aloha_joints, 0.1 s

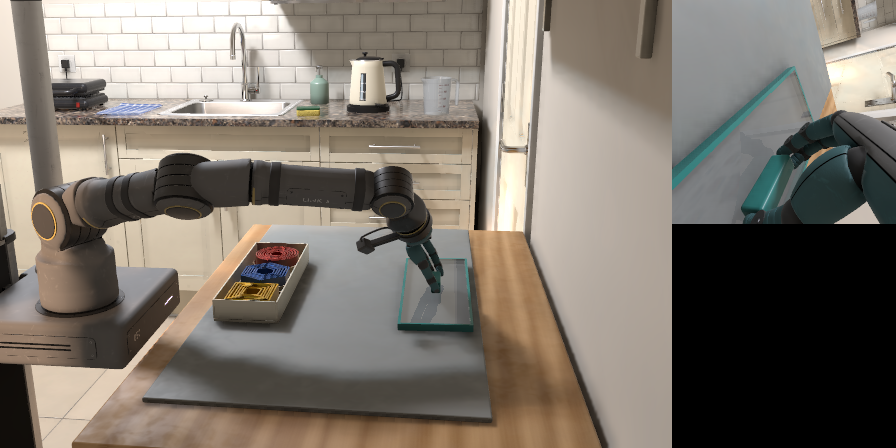R joints 27 70 58 44 -15 60 -101, 676 44 37, 42 0 -91, 0 100 0, 52, tips 13 7 105, 17 72 105, 4 72 105. Torso joints 487. Base. Camera 666 -1151 487, -12 95 -28, 99 13 -1
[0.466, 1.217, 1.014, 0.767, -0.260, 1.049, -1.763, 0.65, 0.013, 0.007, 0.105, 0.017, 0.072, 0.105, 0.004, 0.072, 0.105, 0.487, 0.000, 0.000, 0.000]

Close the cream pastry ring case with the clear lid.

[0.509, 1.122, 1.034, 0.836, -0.240, 1.072, -1.719, 0.46, 0.013, 0.013, 0.105, 0.017, 0.067, 0.105, 0.004, 0.068, 0.105, 0.487, 0.000, 0.000, 0.000]
